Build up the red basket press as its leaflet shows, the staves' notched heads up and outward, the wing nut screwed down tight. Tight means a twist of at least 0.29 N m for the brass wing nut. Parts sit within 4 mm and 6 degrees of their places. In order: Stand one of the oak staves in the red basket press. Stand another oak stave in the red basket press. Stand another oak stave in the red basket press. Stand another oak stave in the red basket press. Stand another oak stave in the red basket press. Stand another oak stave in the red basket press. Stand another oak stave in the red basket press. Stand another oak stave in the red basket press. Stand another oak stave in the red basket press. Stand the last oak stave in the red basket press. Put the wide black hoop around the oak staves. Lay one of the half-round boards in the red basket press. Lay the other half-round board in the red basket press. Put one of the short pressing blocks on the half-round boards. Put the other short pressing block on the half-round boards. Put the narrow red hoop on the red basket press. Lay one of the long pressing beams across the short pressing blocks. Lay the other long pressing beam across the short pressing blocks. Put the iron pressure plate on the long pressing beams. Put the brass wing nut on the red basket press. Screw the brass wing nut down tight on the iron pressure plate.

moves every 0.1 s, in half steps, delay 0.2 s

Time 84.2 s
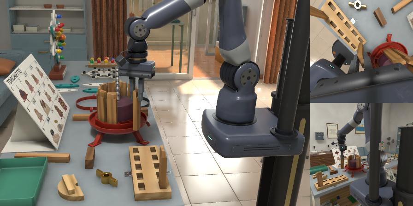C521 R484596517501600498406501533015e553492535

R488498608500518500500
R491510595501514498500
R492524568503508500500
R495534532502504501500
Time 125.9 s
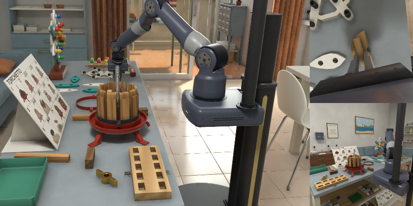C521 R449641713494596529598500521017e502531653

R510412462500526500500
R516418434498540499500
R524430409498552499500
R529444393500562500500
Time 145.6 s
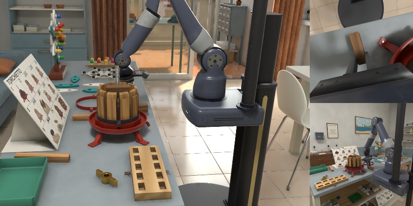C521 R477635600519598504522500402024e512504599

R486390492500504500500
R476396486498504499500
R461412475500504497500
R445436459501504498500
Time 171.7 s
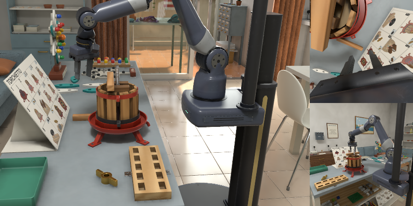C521 R426598574488599508449500414046e507508590

R482600545497440488500
R490606528500448490500
R497596513501460493500
R502580507499472494500
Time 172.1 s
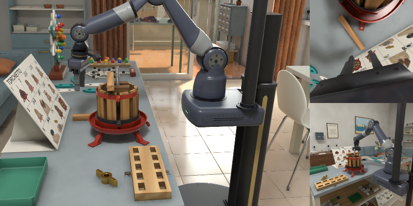C521 R421619586496600500494500400046e495518594

R502556501500484497500
R503538500501492498500
R503516500500496500500
R502502501
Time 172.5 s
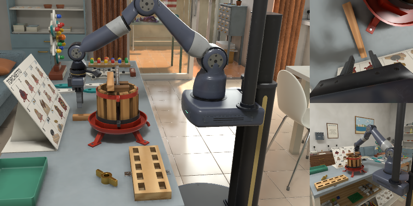C521 R420635587500600500513500401046e488526594

hold
hold
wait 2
R503500500
hold
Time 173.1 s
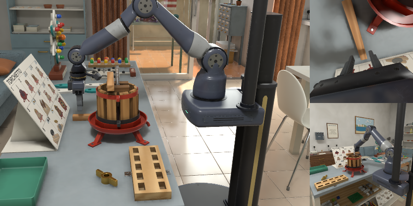C521 R420636587500600500514500401046e488526594

hold
R503498500
hold
R502498501500500500503
R504512501500502500500
R507530501
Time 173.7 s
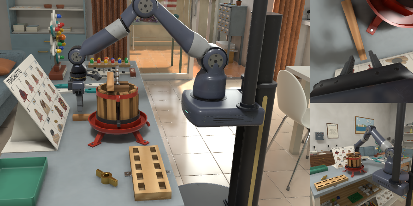C521 R421636587500600500514500401048e488526594

R507540501502502501500
R506542502
R504536501
R502528501
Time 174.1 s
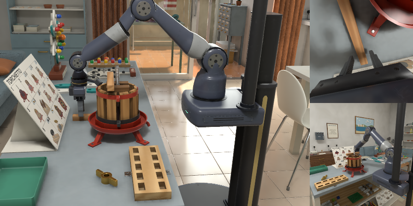C521 R422644587500600500513500401049e486530593

R502514501
hold
hold
R502498501500500500460
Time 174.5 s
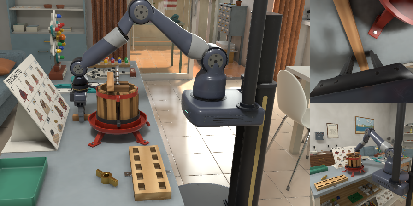C521 R422649587500600500513500401049e484532593

R502498501500500500460
R500498500500500500460
R500498500500500500465
hold
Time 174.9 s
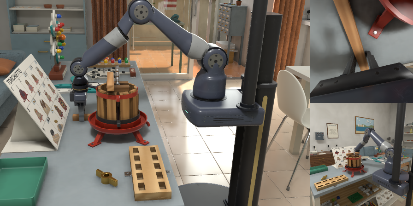C521 R422649587500600501512500401026e484532593

hold
R502498501
R502478501
R503452500500498500500
R508424493500492500500
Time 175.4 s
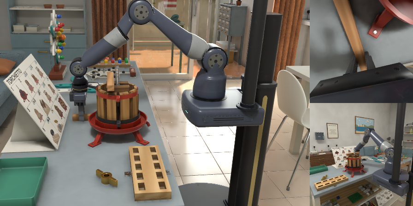C521 R422648587500600501513500401024e485531593

R513400487500482500500
R519386479500472500500
R524382473498466499500
R529378467498460499500
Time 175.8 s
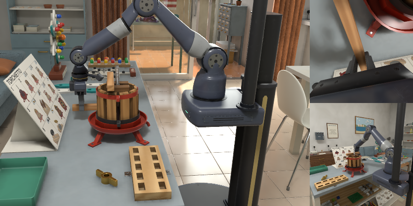C521 R423630585499600501522501402024e494520593

R532382466500456500500
R533380465500452500500
R537380466501448498500
R539382467500446497500
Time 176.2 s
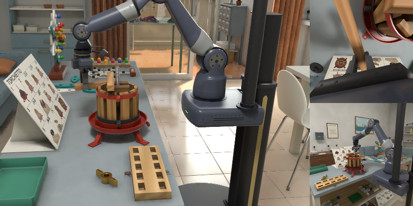C521 R429604577499600500552500414024e507508591

R540386468498446499500
R551398461500448500500
R567414451501450498500
R584444439501452498500
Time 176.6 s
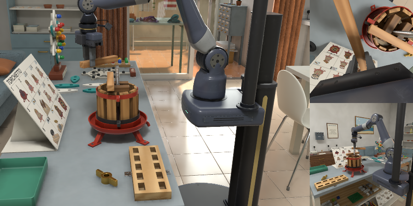C521 R437578569499600500582500442024e520500591

R596474430498454499500
R599496430498458499500
R600506429498458499500
R583530443500464500500
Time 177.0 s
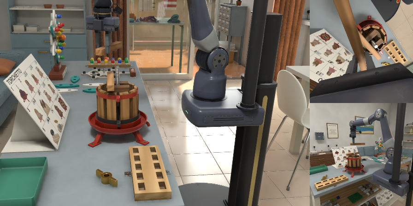C521 R456569555500600500597500475024e534494589

R562558460501470498500
R537578479500474497500
R518588494498478499500
R509576502500484500500
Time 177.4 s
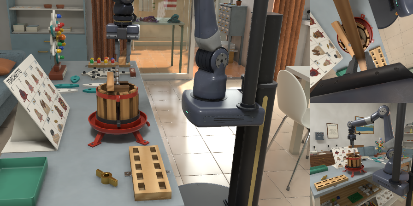C521 R472578543500600501600500502024e539493588

R505554504500490500500
R502528501
hold
hold
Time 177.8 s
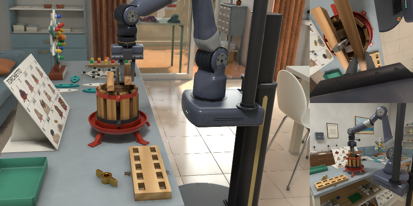C521 R474593543501600500599499513024e536494585

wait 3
R500498503
hold
hold
R490504500
R481508498499500502500
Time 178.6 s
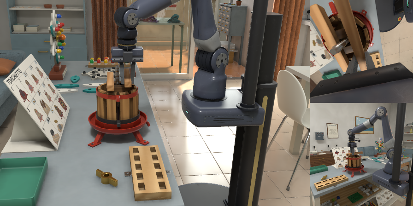C521 R474593543501600500599499512024e536494585

R486512499
R497512500
R502512501
R502508501
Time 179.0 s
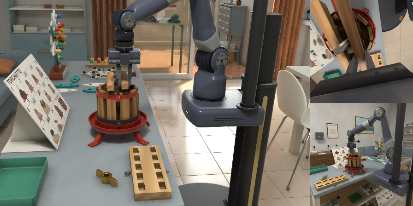C521 R471596542500600500599500512024e533496584

R500504503
R500504503
hold
hold
R500498503500500500500
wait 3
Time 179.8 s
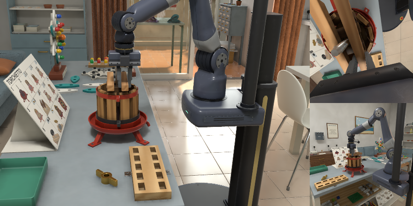C521 R471596542500600500599500512024e533496583

R502500501500500500522
hold
hold
hold
hold
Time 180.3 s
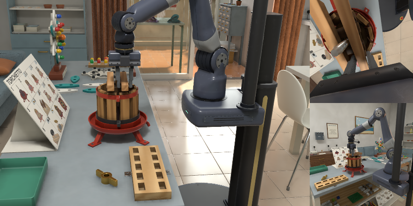C521 R471597542500600500599500512042e533496583

hold
R500490503
R500470503
R498444506498504499500
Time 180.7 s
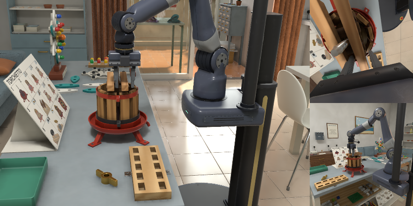C521 R471596542500600500599500512046e533496584

R492420514496510499500
R479408527494516501500
R457418548494520501500
R438438568493524499500
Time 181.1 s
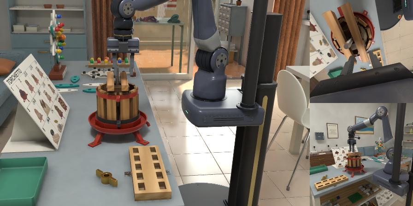C521 R469580545500600497600500505046e538493588

R426462581493528499500
R418480588492532501500
R414492593490536503500
R414500593490538503500
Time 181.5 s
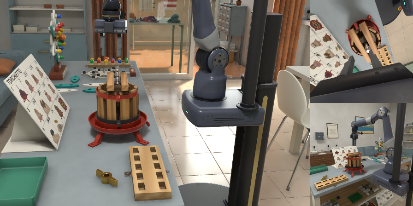C521 R453570562499600491599500484046e533494593

R414508590489540504500
R415516588491540505500
R414524590489542507500
R416532587489544507500
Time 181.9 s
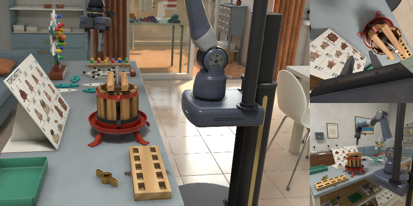C521 R434572582493599484589499455046e521498599

R418544588490546510500
R420552582491544511500
R422560579491544511500
R424566577491544511500
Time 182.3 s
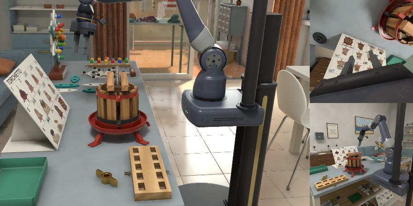C521 R416581601481596481570499428046e509505606

R425570579493544512500
R428570575496542512500
R426572577496542512500
R425572579497540513500
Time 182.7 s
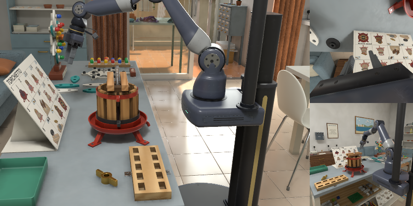C521 R399596619468593484543499410046e498515614

R426570577499538512500
R428572575500534510500
R430574575500530510500
R437574567500526510500
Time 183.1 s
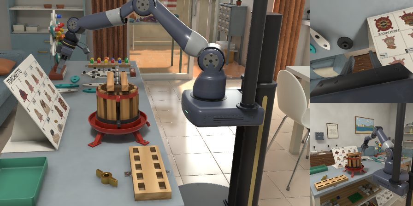C521 R383613637458591493515499401046e486532621

R446574559501522508500
R459566542501516506500
R477554523502510504500
R488538509
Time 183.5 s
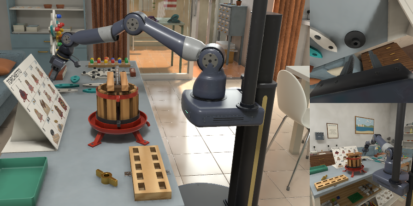C521 R372629650453588500499499400046e477553626

R497516500500500503500
R501504498
hold
hold
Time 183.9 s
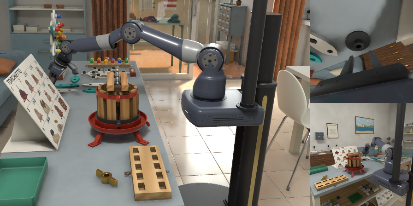C521 R370634652452588501497500400046e476557627

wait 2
R502498497
hold
R501496498
hold
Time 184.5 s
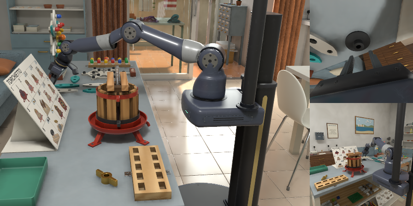C521 R370634651452588501497500400046e476557627

hold
R503516502500500500516
R502534507
R502544507
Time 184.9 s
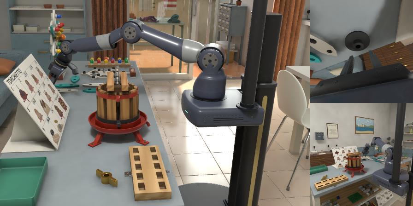C521 R370634651452588501497500400046e476558627

R502542504
R502536501
R502526501
R503512500
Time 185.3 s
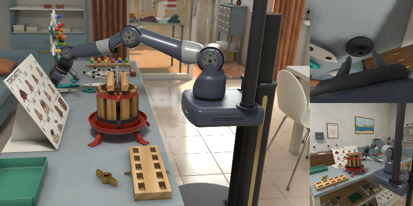C521 R370644652452588501497500400062e475564628

hold
R501498498
hold
R503498500500500500460
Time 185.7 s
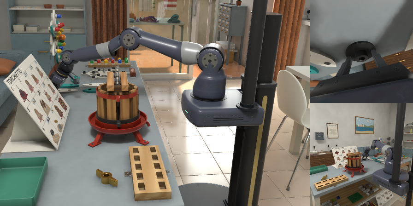C521 R370646652452588501497500400062e475565628

R503498500500502500460
R502498501500502500460
R500498500500500500460
R502498501500500500460
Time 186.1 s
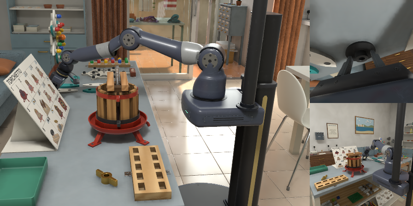C521 R370646652452588502496500400047e475565628

R503498500500500500490
R503494500500500500490
R503474500500500500490
R504448498
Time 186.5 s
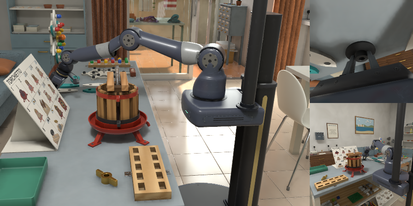C521 R370646652452588502496500400038e475565628

R509416492500496503500
R521400481500492500500
R537398463500492500500
R553404445500490500500
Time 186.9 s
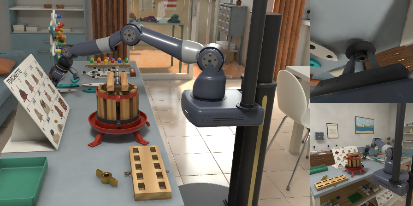C521 R371634651452588501498500400037e477552627

R566418432500486500500
R574432426500484500500
R579442420500484500500
R579446420500484500500
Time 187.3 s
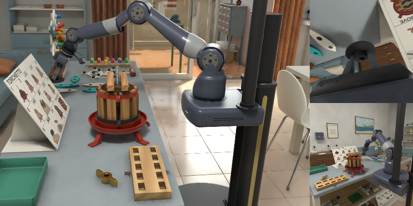C521 R383615638452588497507500400037e489527620

R581448416500482500500
R581450416498480499500
R583450418498480499500
R582448419500480500500
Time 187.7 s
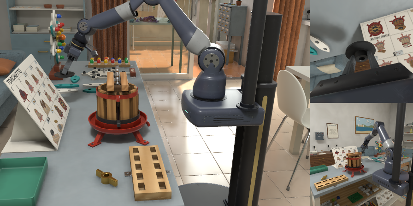C521 R400604620453588491520500402037e504510612

R581448416500480500500
R581450416498480499500
R579450420498482499500
R579450420500482500500
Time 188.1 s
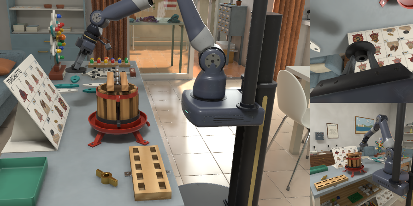C521 R418593602455588484534500406037e520499605

R580448418500482500500
R583448418500482500500
R582450419500482500500
R580450418498484499500
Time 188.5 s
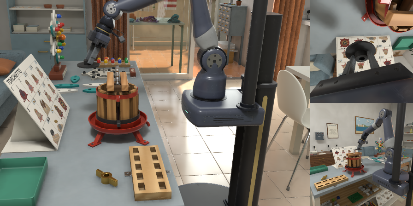C521 R435582584457588478546500411037e538492601

R580452418498486499500
R578458421500488500500
R570470428500490500500
R557488441498494499500
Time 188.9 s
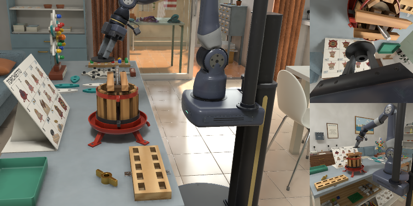C521 R452573565460588474556500417037e554489601

R538508461497496500500
R519520479
R506514492500498500500
R500504500
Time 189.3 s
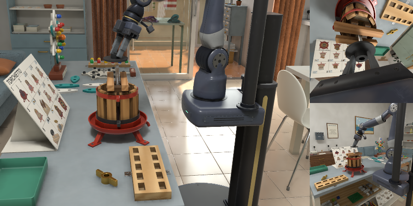C521 R463572554461588471559500420037e558489602

hold
hold
hold
hold
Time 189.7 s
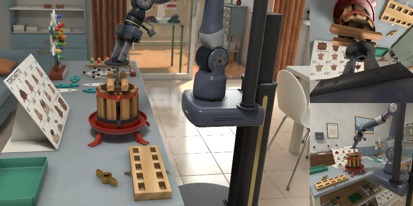C521 R463574554462588472560500420037e558489601

R500496503
hold
R500498503
R500498503
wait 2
R500498503
R500504503
R500516503
R502528501
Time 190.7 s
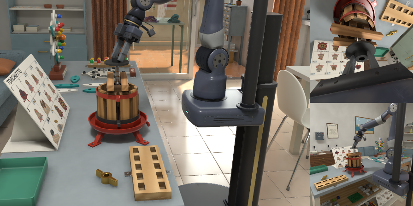C521 R463574554462588472560500420037e557489601

R502536501
R502540501
R500534503
R500526503
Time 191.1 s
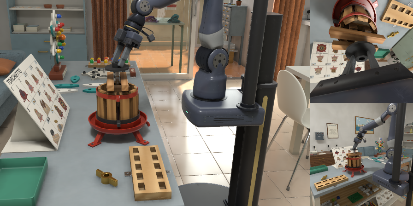C521 R463581554462588472560500420037e554489600

R502520501
R500514500
R500506500
hold
